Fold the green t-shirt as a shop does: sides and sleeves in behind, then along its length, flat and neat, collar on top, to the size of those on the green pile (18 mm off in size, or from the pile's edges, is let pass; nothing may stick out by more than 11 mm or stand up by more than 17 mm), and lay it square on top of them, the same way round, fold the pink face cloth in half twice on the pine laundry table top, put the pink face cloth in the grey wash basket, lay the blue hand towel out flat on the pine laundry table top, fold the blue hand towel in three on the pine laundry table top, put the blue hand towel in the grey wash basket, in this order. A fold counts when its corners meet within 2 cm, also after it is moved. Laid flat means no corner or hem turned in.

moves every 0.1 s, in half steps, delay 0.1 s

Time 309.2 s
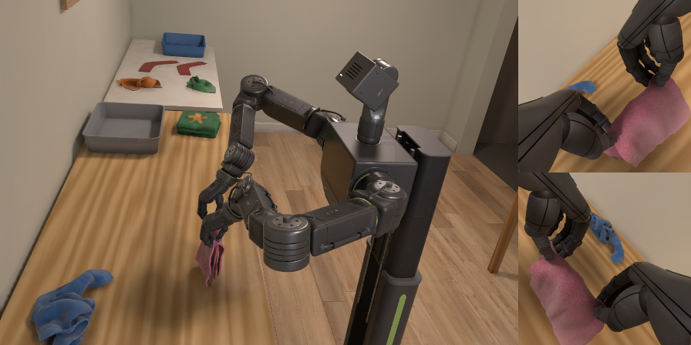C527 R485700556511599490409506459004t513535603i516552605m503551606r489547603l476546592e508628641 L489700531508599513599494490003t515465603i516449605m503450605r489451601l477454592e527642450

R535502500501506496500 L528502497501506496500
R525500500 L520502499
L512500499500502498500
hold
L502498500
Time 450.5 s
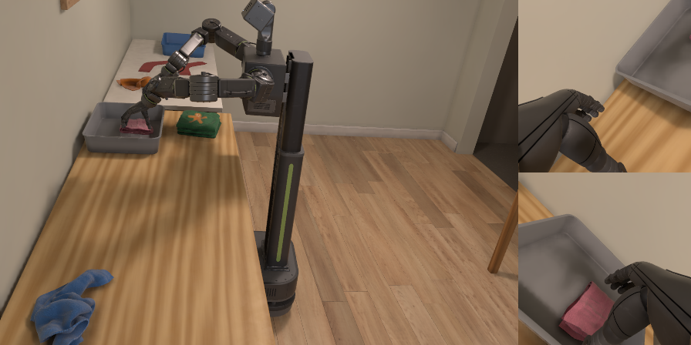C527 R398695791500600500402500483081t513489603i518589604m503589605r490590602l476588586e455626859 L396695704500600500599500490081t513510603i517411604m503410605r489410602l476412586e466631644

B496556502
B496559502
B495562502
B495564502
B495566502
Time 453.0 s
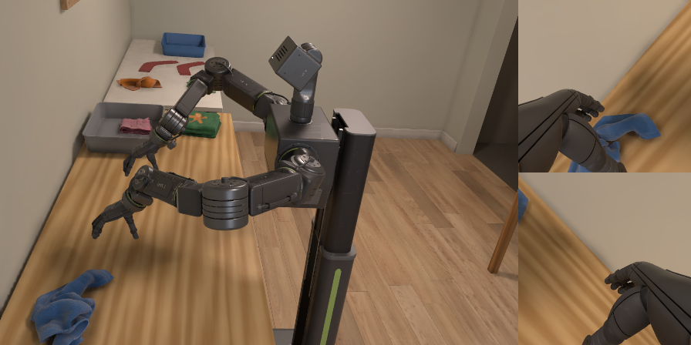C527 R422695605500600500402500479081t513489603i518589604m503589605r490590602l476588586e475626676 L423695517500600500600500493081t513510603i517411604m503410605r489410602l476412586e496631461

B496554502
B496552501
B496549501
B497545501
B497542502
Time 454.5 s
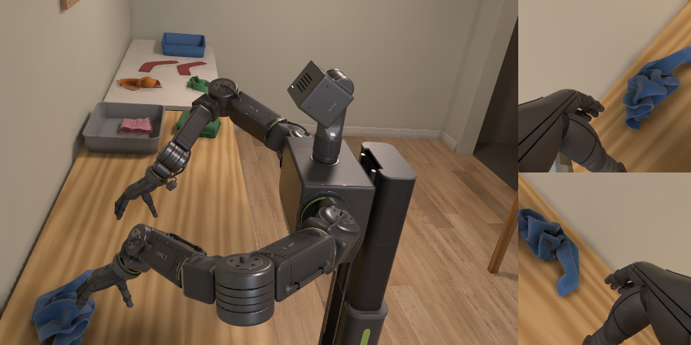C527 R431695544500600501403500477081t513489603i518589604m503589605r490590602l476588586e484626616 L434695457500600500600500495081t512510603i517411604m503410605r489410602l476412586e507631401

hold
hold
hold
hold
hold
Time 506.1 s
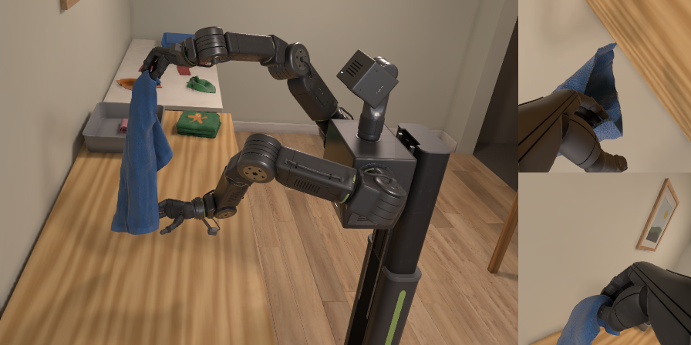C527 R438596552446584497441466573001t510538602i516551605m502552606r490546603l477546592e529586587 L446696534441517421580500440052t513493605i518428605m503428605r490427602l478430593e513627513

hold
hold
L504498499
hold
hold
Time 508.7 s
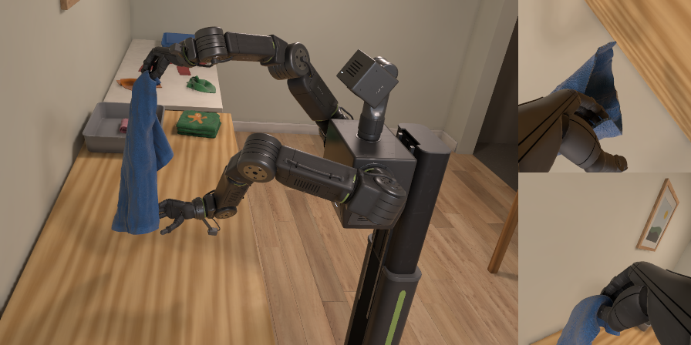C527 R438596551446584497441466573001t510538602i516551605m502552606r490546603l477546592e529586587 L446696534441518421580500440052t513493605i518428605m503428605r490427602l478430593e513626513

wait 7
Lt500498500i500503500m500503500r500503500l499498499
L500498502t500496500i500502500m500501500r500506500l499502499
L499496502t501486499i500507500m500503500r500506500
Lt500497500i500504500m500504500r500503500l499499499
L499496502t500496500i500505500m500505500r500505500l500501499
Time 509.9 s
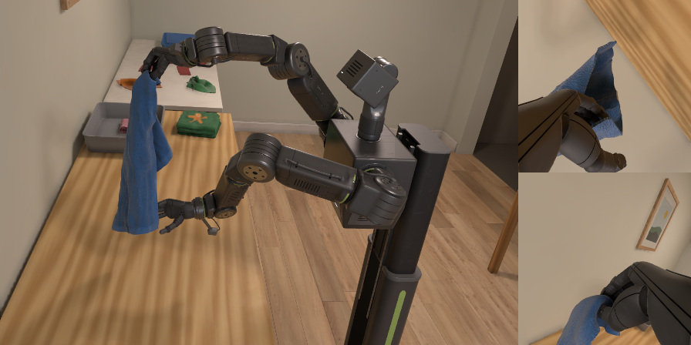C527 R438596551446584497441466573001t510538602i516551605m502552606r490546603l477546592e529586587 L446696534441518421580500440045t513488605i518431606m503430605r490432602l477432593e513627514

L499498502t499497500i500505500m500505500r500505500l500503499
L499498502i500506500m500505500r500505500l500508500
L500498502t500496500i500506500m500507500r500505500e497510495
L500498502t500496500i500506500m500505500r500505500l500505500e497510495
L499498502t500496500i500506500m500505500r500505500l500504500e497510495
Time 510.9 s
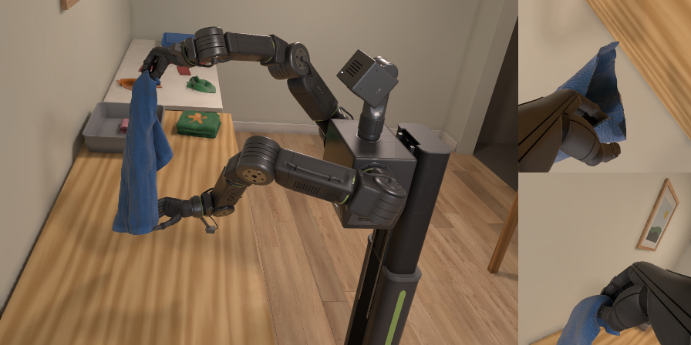C527 R438596552446584497441466573001t510538602i516551605m502552606r490546603l477546592e529586587 L444695535441518421580500440016t513476605i518449606m503446605r490447602l477445592e512628512

L499498502t500495500i500507500m500505500r500505500l500506500e497510497
Lt500495500i500507499m500505500r500505500l500506500e497510495
Lt500495500i500507498m500505500r500505500l500506500
Lt500494500i500506498m500505500r500505500l500506500
Lt500493499m500505500r500505500l501506500
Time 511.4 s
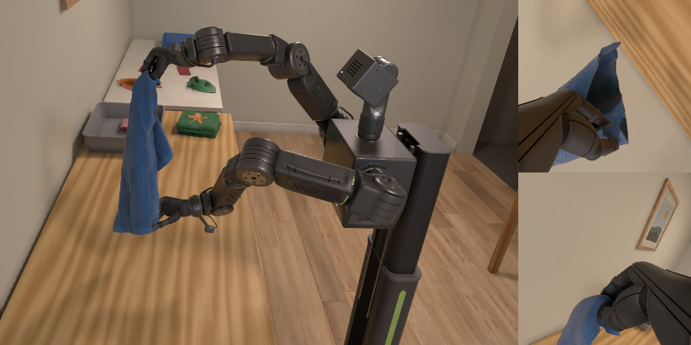C527 R438596551446584497441466573001t510538602i516551605m502552606r490546603l477546592e529586587 L444695535441518421580500440004t513471605i518456606m503454605r490454602l476453592e512629512

Lt500496499m500506500r500505500l501505500
Li499502500m500506500r500505500
Lt501486496i499506498m500503498
Lt502474490i498511495m501505496
Lt504464483i498517492m501507494
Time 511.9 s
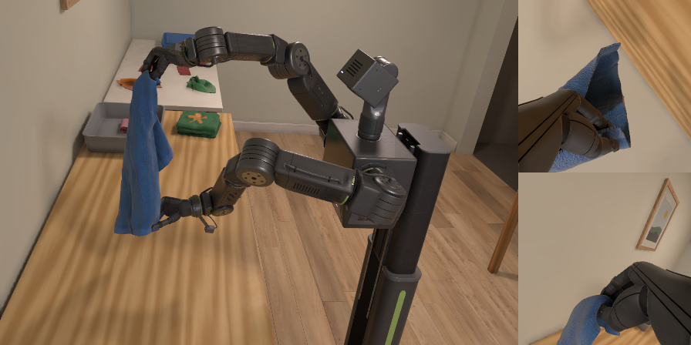C527 R438596552446584497441466573001t510538602i516551605m502552606r490546603l477546592e529586587 L444695535441518421580500440001t512472606i518458606m503459606r490461603l477460592e512629512

Lt504465482m501509495
Li498519491
hold
Lt504466483m498509495
hold
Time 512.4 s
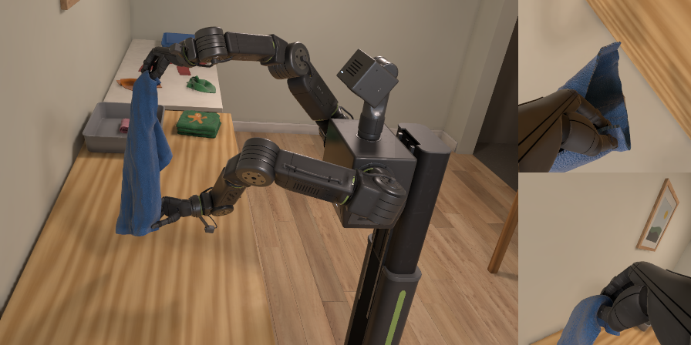C527 R438596551446584497441466573001t510538602i516551605m502552606r490546603l477546592e529586587 L444695535441518421580500440000t513469605i518456606m507458606r490462603l477460592e512629512

hold
hold
hold
R502500508500496500500 L503494493494502499500
R501500514500494500500 L503490485487506497500e500496482
R501498520500492498500e491498531 L501488479485508495500e500494473
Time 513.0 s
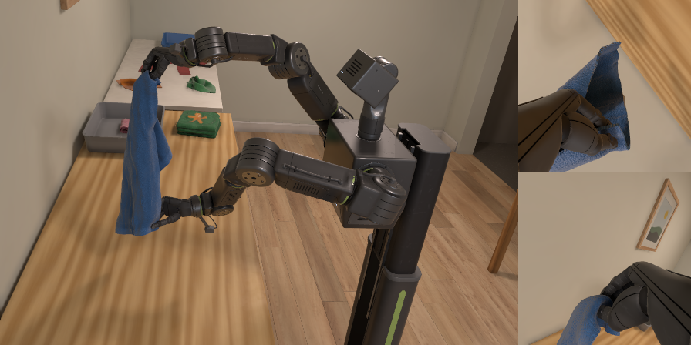C527 R438596552447584496441466573001t510538602i516551605m502552606r490546603l477546592e529586588 L444695535440517421580499439000t512468605i518456606m503457606r490462603l477460592e512629512

R501498520500492498500e489500533 L501486477484508494500e501492469
R499500521500492498500 L500486475482508494500e501490469
R499502521500492500500 L500484475482508494500e501490471
R499502521500492500500 L502484475482508492500e501492463
R499502523502490500500 L502482475482508492500e502494456
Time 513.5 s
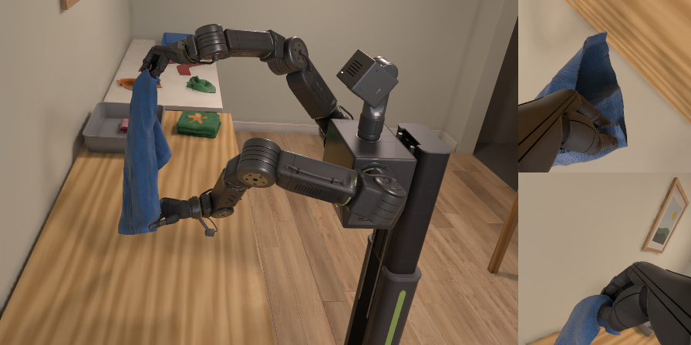C527 R437596556448585493436466569001t511538602i516551605m502552606r490546603l477546592e528584596 L443692530436509424575487435000t513468605i518456606m503457606r490462603l477460592e512626505

R498502525501490498500 L502482473480510492500e504496448
R498502525501488498500 L499482471479510491500e505496452
R496504526501488498500 L499480469479510489500e508494447
R496504528501488498500 L500478467479510489500e510492446
R495506530503488497500 L500476467478512487500e512492446
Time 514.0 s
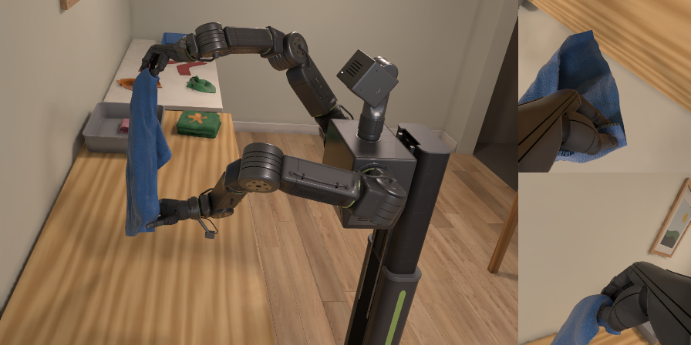C527 R436597561450586490430466563001t511538602i516551605m502552606r490546603l477546592e529583603 L443688524431503428569472433000t513468605i518455606m503458606r490462603l477460592e513624494

R495506530503486497500 L500476465476512487500e514492445
R493508530505484497500 L500474465476512485500e518488444
R493510532505484497500e486512546 L499472463475512483500e520486446
R490516535505482497500e479520552 L497468462475512481500e524482447
R488522538507482496500e480522554 L497466460475512481500e529482448
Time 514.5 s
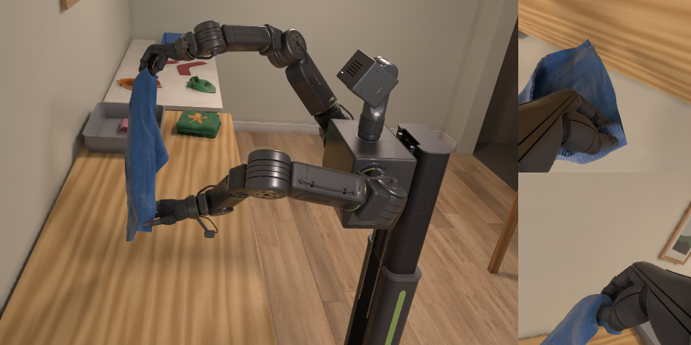C527 R434599568453587487423466553001t511538602i516551605m502552605r490545603l477546592e528583613 L442682516424498434558452434000t513467605i518455606m503458606r490462603l477460592e517621482

R487530540507480496500e485524551 L496464458475512479500e529480450
R485534541509478496500e487522548 L498462457475512479500e530478452
R485540541509478496500 L498460457474514477500e531478458
R485544539509478496500 L496460458474514477500e529478464
R486550534509478496500 L497464460474512477500e526480471
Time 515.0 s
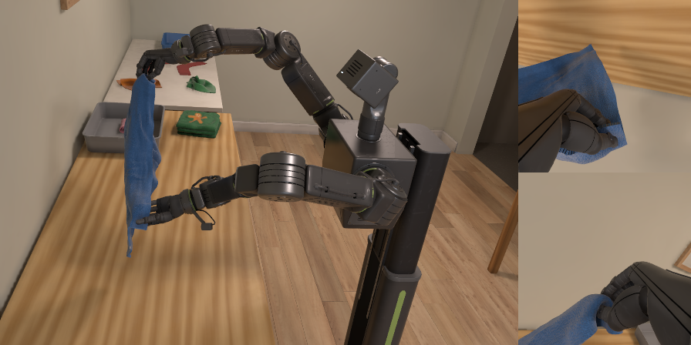C527 R430606577458590486414466538001t511537602i516551605m502551605r490545602l477546592e525588625 L441675507418499443542431441000t513467605i518455606m503458606r490462603l477460592e523616470

R487550530509480496500 L496466464474512475500e521484476
R491552523512482497500 L497468468476512475500e519484483
R494550516510482500500 L497472472478510475500e514488489
R496550511510484500500e485528524 L498476474478510475500e508494492
R498552509508486500500e481536525 L499480478478510475500e503500493
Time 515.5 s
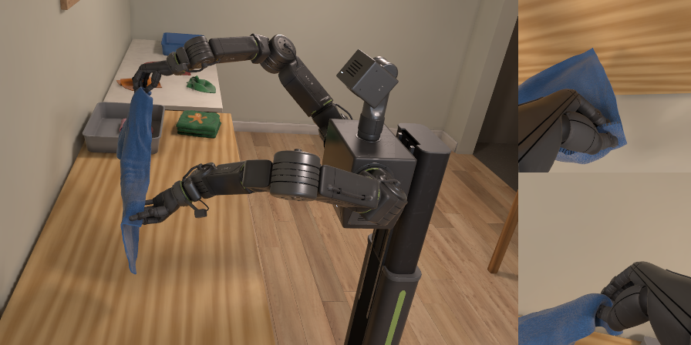C527 R427618583463592487409466521001t512537602i516551605m502551605r490545602l477546592e523593633 L439668499413505451522415453000t514467605i518455606m503458606r490462603l477460592e529612465

R498552509510486500500 L497480480478510475500e501504496
R498554509508486500500 L497482480479508474500e498506499
R497552507508486500500 L498482482482506476500e496508499
R499552506508488498500 L500484484482506476500e493504506
R499550504508490498500 L500486484482506477500
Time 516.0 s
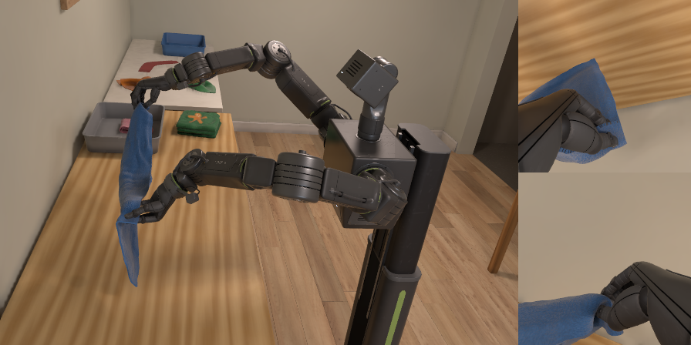C527 R426631585464593490407465509001t512537602i516551605m502551605r490545602l477546592e520599638 L438664494412515455501406467000t514467605i518455606m503458606r490462603l477460592e530612463

R501552504506490501500e484532512 L499486486482506477500
R501550504506490501500e481540517 L499486488485506479500
R501548504506490501500 L498488490485504479500
R501546504506492499500 L500490492487504480500
R500546502506492501500 L500492492487504480500
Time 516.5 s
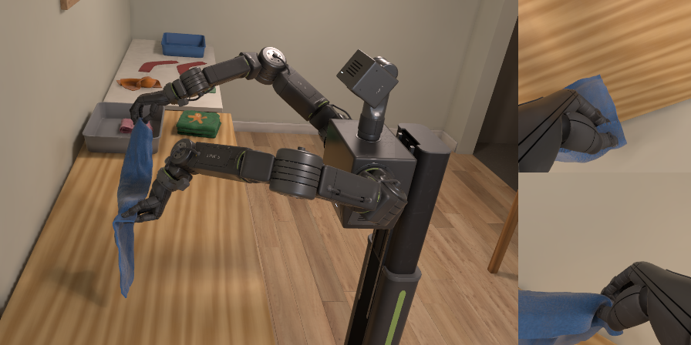C527 R425642586465593492406465499001t512537602i516551605m502551605r490545602l477546592e518605642 L437661491413524457483404480000t514467605i518455606m503458606r490462603l477460592e529611466

R502544500 L500492492488504482500
R502542500504494501500 L500492492488504484500
R502540501504494499500 L501492494488502484500
R502540501504494499500 L501494496490502484500
R502540501504494499500 L500496498490502484500e486500528
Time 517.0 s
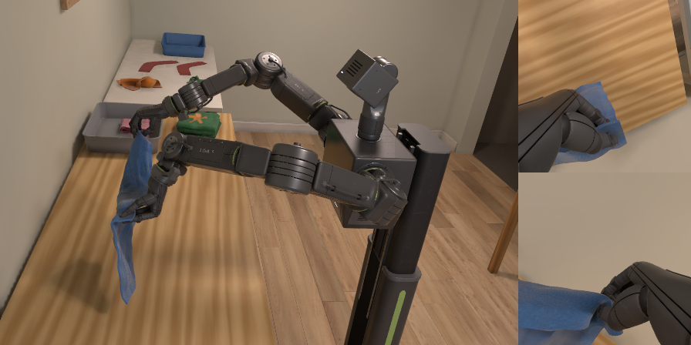C527 R425653586466594494406465493001t512537602i516551605m502551605r490545602l477546592e516610643 L437660490416532457469406490000t514467605i518455606m503458606r490462603l477460592e527610470

R504538499504494499500 L500496498490502486500
R504524499
hold
L504498499500500498500
hold
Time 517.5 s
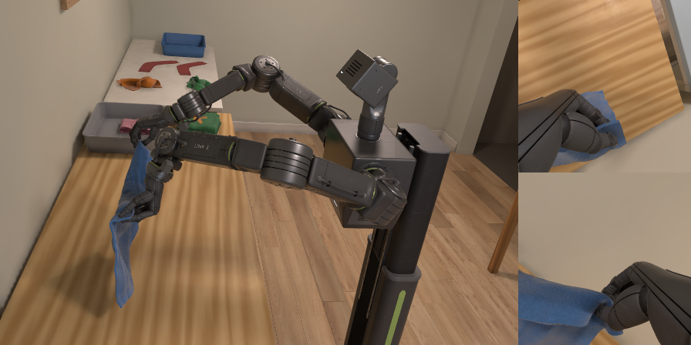C527 R425660586467594495407466489001t512537602i516551605m502550605r490545602l477546592e515612644 L436660489419538456460408495000t514467605i518454607m503458606r490462603l477460592e525610474

R502498500 L504498499
hold
hold
hold
hold
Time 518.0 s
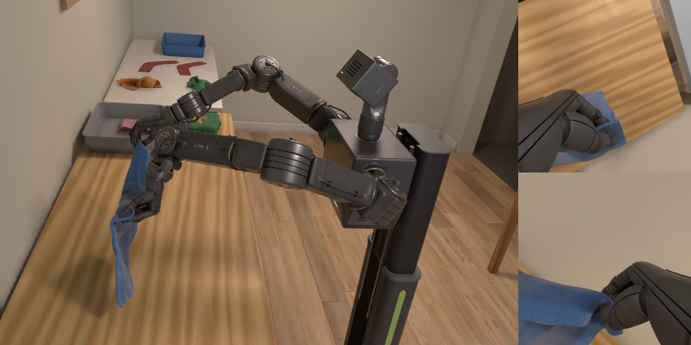C527 R424660586467594495407466489001t512537602i516551605m502550605r490545602l477546592e515613644 L436660489419538456460409495000t514467605i518454607m503458606r490462603l477460592e525610474

hold
hold
hold
hold
hold
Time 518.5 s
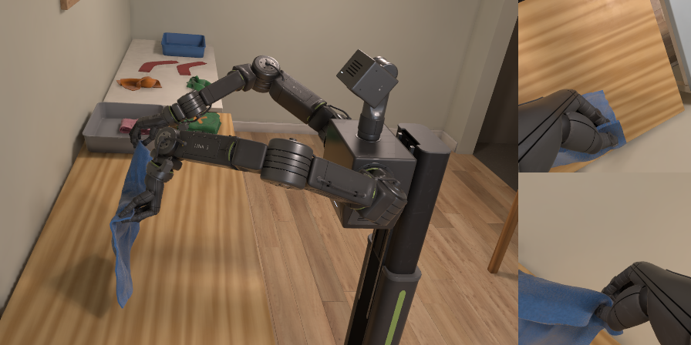C527 R425660586467594495407466489001t512537602i516551605m502550605r490545602l477546592e515612644 L436660489419538456460409495000t514467605i518454607m503458606r490462603l477460592e525610474

hold
hold
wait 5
B501501496
B504504486
B509508474
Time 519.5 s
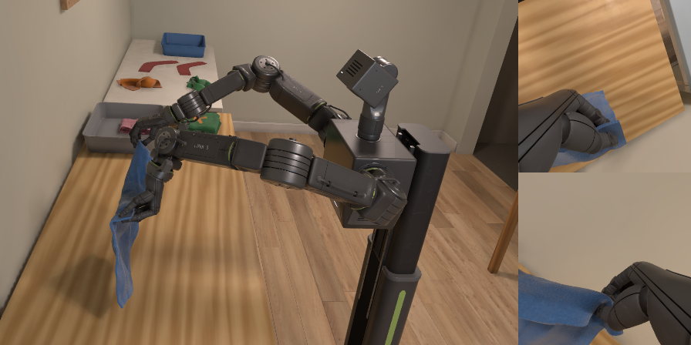C527 R425660587466594495407466489001t512537602i516551605m502550605r490545602l477546592e515612644 L436660490419538456460409496000t514467605i518454607m503458606r490462603l477460592e524610474

B513511463
B516513453
B519515444
B521518436
B523519430
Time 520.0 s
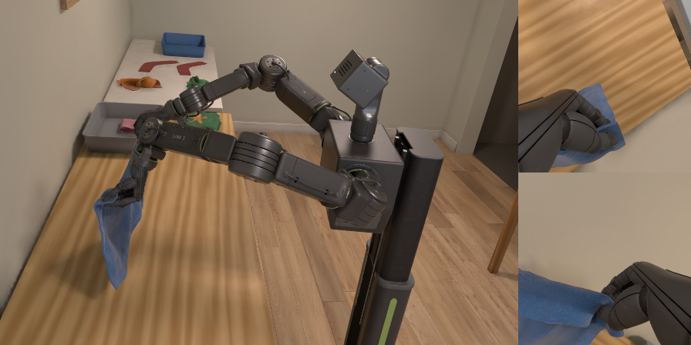C527 R424660606466594500406466503001t512537602i516550605m502551605r490545602l477546592e522613649 L421660508413538469459409502000t514467605i518454606m503458606r490462603l477460592e506610480

B525520425
B527521422
B527522422
B526521423
B525520425
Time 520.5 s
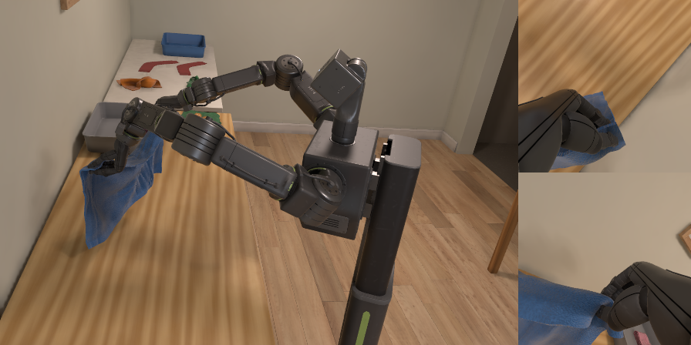C527 R431660641468594510411466529001t512537602i516550605m503551605r490545602l477546592e537613655 L401660548408538494461409513000t514467605i518455606m503458606r490462603l477460592e474610497

B524519430
B522518436
B519515444
B516513453
B512511463
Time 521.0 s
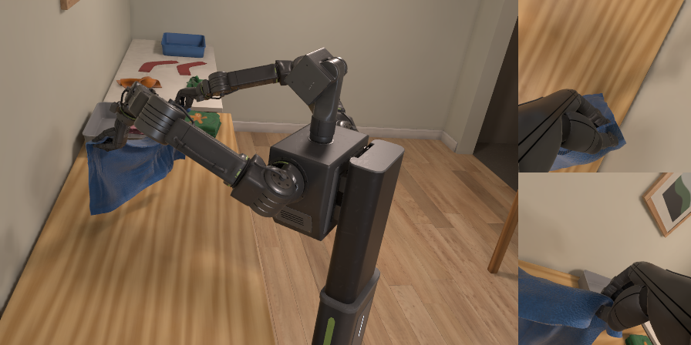C527 R445660670471594518421466551000t511537602i516550605m503551605r490545602l477546592e552612657 L393660588409538518466409522000t514467605i518455606m503458606r490462603l477460592e451610520

B508508473
B505504485
hold
hold
hold
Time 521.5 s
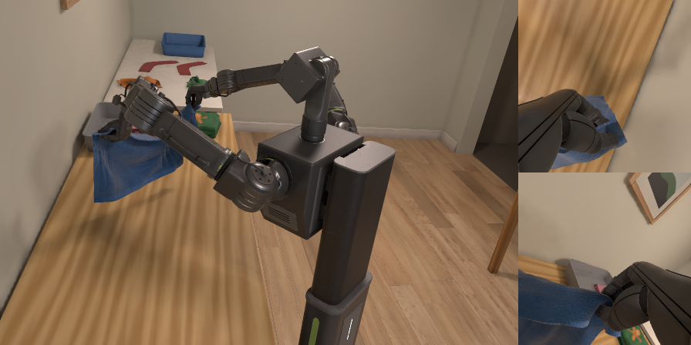C527 R452660679473594520425466557000t511537602i516550605m503551605r490545602l477546592e557612657 L393660602411538525468409525000t514467605i518455606m503458606r490462603l477460592e445610529

hold
hold
hold
hold
hold
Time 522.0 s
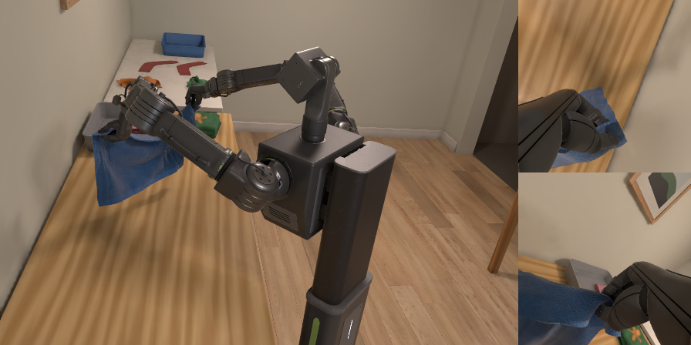C527 R452660679473594520425466557000t511537602i516550605m503551605r490545602l477546592e557613657 L393660602411538525468409525000t514467605i518455606m503458606r490462603l477460592e445610529

hold
hold
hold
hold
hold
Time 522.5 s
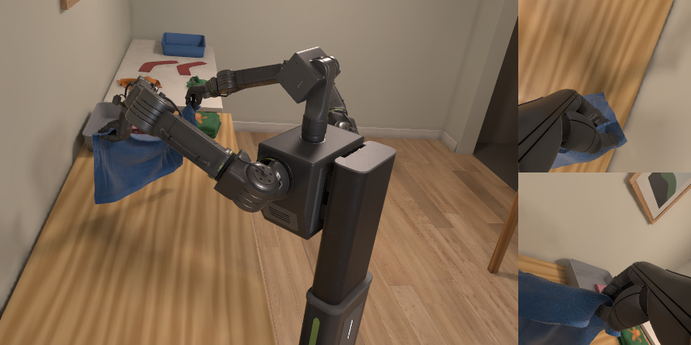C527 R452660679473594520425466557000t511537602i516550605m503551605r490545602l477546592e557612657 L393660602411538525468409525000t514467605i518455606m503458606r490462603l477460592e445610529

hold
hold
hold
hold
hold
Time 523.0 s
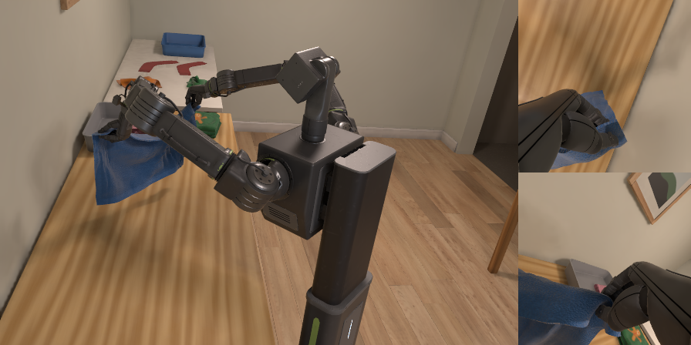C527 R452660679473594520425466557000t511537602i516550605m503551605r490545602l477546592e557612657 L393660602411538525468409525000t514467605i518455606m503458606r490462603l477460592e445610529

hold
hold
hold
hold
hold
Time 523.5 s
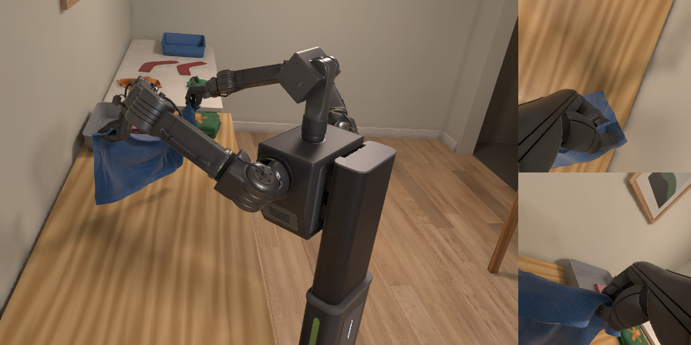C527 R452660679473594520425466557000t511537602i516550605m503551605r490545602l477546592e557613657 L393660602411538525468409525000t514467605i518455606m503458606r490462603l477460592e445610529

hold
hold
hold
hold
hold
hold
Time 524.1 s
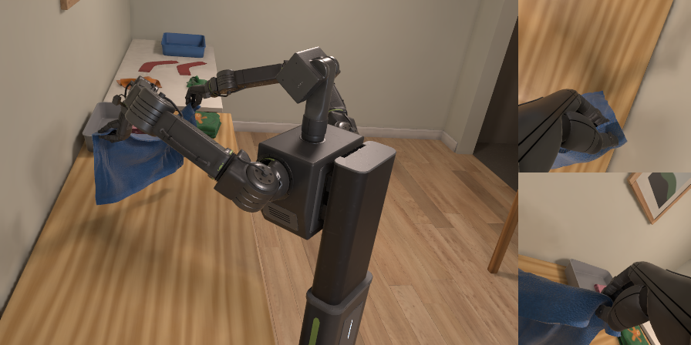C527 R452660679473594520425466557000t511537602i516550605m503551605r490545602l477546592e557612657 L393660602411538525468409525000t514467605i518455606m503458606r490462603l477460592e445610529

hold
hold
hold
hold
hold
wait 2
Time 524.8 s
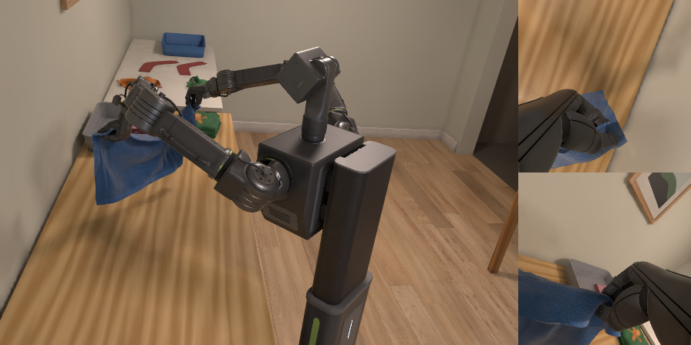C527 R452660679473594520425466557000t511537602i516550605m503551605r490545602l477546592e557612657 L393660602411538525468409525000t514467605i518455606m503458606r490462603l477460592e445610529

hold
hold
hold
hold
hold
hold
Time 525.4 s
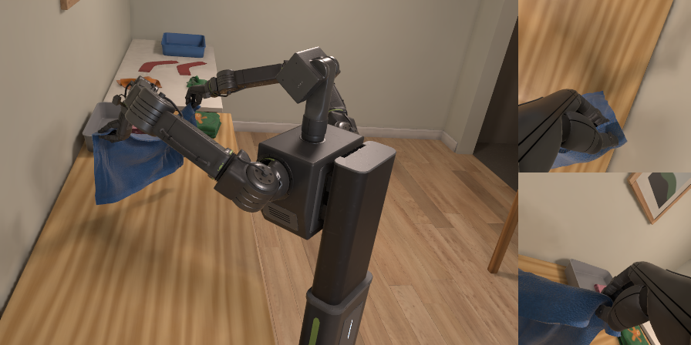C527 R452660679473594520425466557000t511537602i516550605m503551605r490545602l477546592e557613657 L393660602411538525468409525000t514467605i518455606m503458606r490462603l477460592e445610529

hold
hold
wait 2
R492498510 L490498509
R481498523500502500500 L477500518502500501500
R473500533 L469500526503502503500
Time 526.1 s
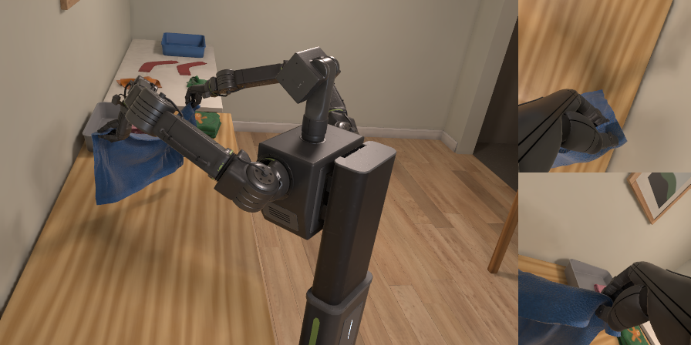C527 R451660680473594520425466557000t511537602i516550605m503551605r490545602l477546592e556613657 L392660603411538525468409525000t514467605i518455606m503458606r490462603l477460592e445610529

R471500536502502500500 L466502529503502503500
R473500533 L467500526503502503500
R474498531502502501500 L469502524
R474500531 L471502523503502503500
R474500531 L471504523503502505500
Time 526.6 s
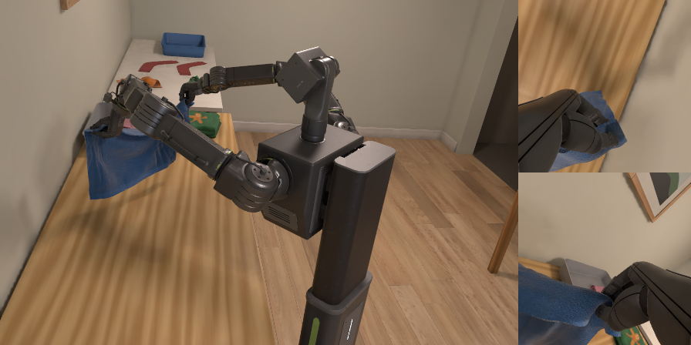C527 R445660689473594521426466558000t511537602i516550605m503551605r490545602l477546592e549615656 L383660609411536527470408524000t514467605i518455606m503458606r490462603l477460592e445616537

R474504531 L473506523
R474506529 L474508521503500503500
R472516527 L473518517503500503500
R471528525500498500500 L473530517503500505500
R475544522500496500500 L477546514503500505500
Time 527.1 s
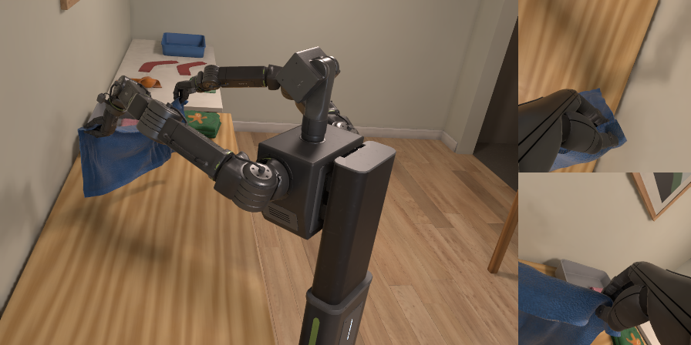C527 R438663696473594521426466558000t511537602i516550605m503551605r490545602l477546592e541620654 L377663615410533528472406522000t514467605i518455606m503458606r490462603l477460592e447623545

R480556519502494500500 L482556510
R492560508502494501500 L496562501
R505562497 L506560492
R521562485500496502500 L520562481500500500500
R531564476e525524519 L530562472500500498500e473520463
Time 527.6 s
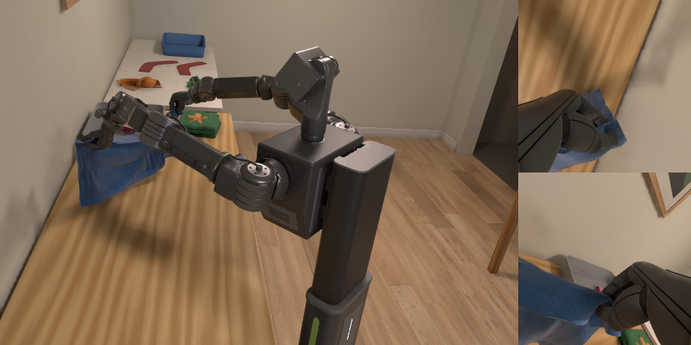C527 R435676699472594520424466555000t511537602i516550605m503551605r490545602l477546592e536629653 L374676617409531528474406521000t514467605i518455606m503458606r490462603l477460592e447631549

R536564471500496500500e532528523 L537564466
R540564468 L541564466499500496500
R540562468500496500500 L541564466497500497500
R540562468 L541562466497500497500
R542562468498496499500 L541560466497500497500
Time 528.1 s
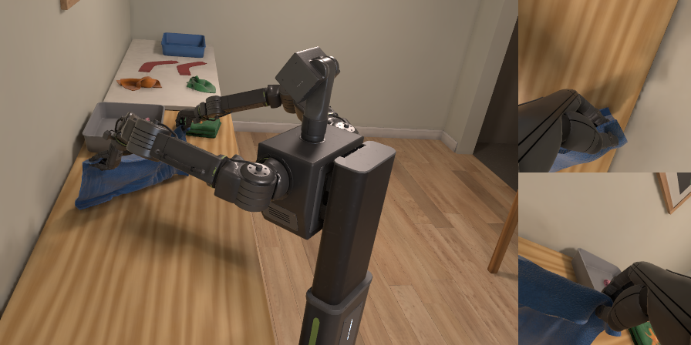C527 R442690693472594520423465553000t511537602i516550605m503551605r490545602l477546592e544634659 L382691610410533528472406522000t514467605i518455606m503458606r490462603l477460592e442634540

R543560465498496499500 L543558465497500497500
R545558465 L545556463497500495500
R545554465500496498500 L547554462
R545550465498496499500 L547552462497500495500
R547548462497496497500 L547548462e493508481
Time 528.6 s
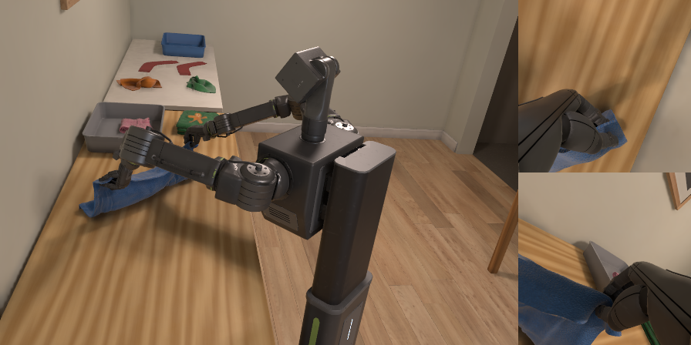C527 R452704686472594518421467551000t511537602i516550605m503551605r490545602l477546592e552641663 L392704602411536527470408524000t514467605i518455606m503458606r490462603l477460592e438636533

R547544462497496497500 L547544462497500497500e495506487
R545540463499496496500 L547540462
R545536465497496497500 L545536463499500496500e492516475
R543532465 L545532463499500496500e490528474
R543530465497498497500 L543528463e492524473
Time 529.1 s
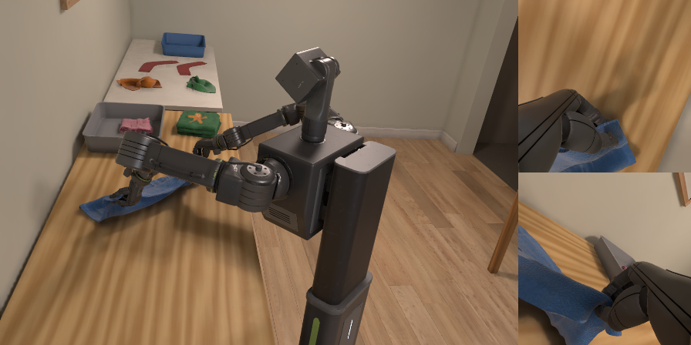C527 R462714678474595516419469549000t511537602i516550605m503551605r490545602l477546592e561647665 L402714594412538527468409525000t514467605i518455606m503458606r490462603l477460592e437637528

R541526466499496494500e521508503 L543526465498500499500e493518481
R540526468e519508502 L539524466498500499500e497514488
R538520468497498495500 L540520470
R538522470497498495500 L538522468
R536518471497498495500 L538520468500500498500
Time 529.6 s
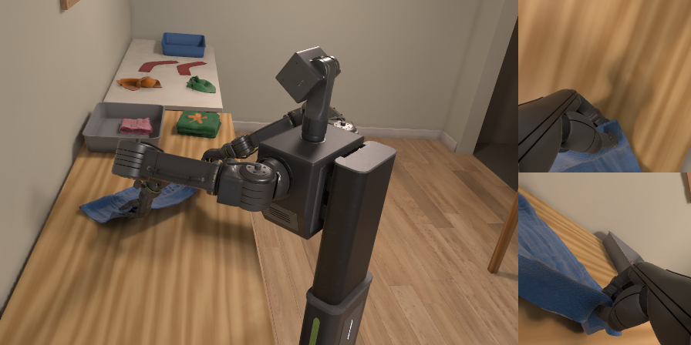C527 R471720670477596514417473548000t511537602i516550605m503551605r490545602l477546592e567649665 L411720587412540526467409527000t514467605i518455606m503458606r490462603l477460592e435641523

R534516471497498497500 L536516471
R535514473497498497500 L534514471498500499500
R533512474497498497500 L532514472498498499500
R533512474497498495500e522518499 L533512474
R531510474e526524498 L533512474500500498500
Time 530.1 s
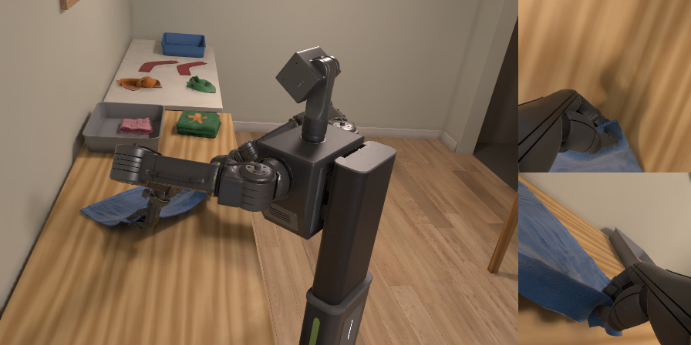C527 R479723664479597512415476547000t511537602i516550605m503551605r490545602l477546592e572650666 L419724580413541526466410527000t514467605i518455606m503458606r490462603l477460592e435643520

R529510477499498496500e526522498 L529510475
R521506483 L521506483
R510502491500498498500
hold
hold
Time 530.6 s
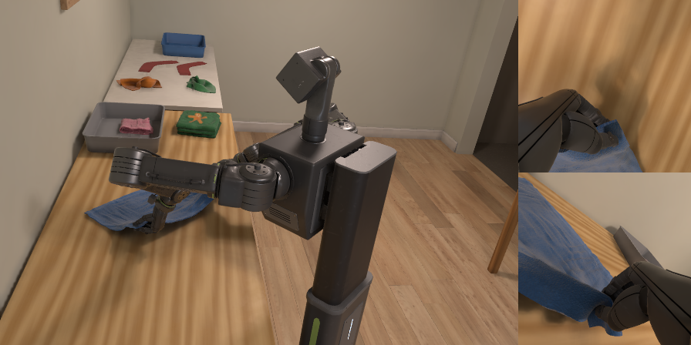C527 R483725661482598510414479546000t512537602i516550605m503551605r490545602l477546592e577654665 L424726577413542526465410528000t514467605i518455606m503458606r490462603l477460592e434644518

hold
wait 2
R499498496
hold
R499498496
hold
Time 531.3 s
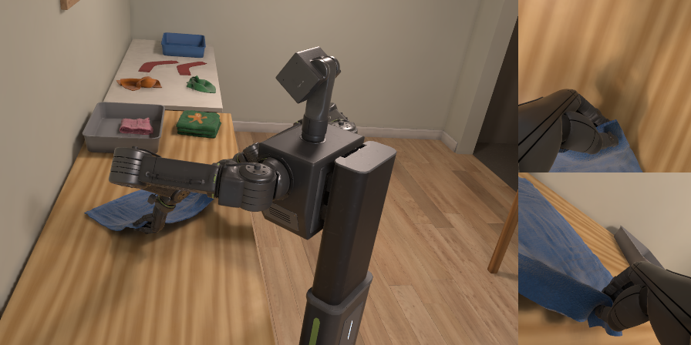C527 R483725661482598510414479546000t512537602i516550605m503551605r490545602l477546592e577654665 L424726577413542526465410528000t514467605i518455606m503458606r490462603l477460592e434644518

hold
R500502498 L501500498
R502506500498500499500 L501504496500500498500
R502510500497500497500 L501508496
R502510500 L501510496497500497500
R502512500499500496500 L503510495
R502512500499500496500 L503510495
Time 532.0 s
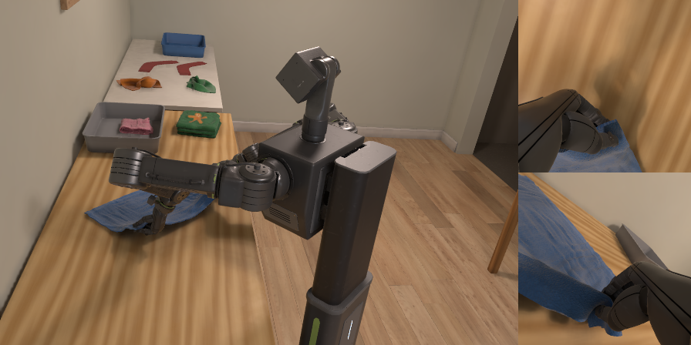C527 R483727661483598509414481547000t512537602i516550605m503551605r490545602l477546592e576654665 L424727577413543526464411528000t514467605i518455606m503458606r490462603l477460592e434645518

R502512500497500497500 L501510496498500499500
R502510500497500497500 L501510496
R504512499497500497500 L501510496497500497500
R504512499499500496500 L503510495
R502512500499500496500 L503508495
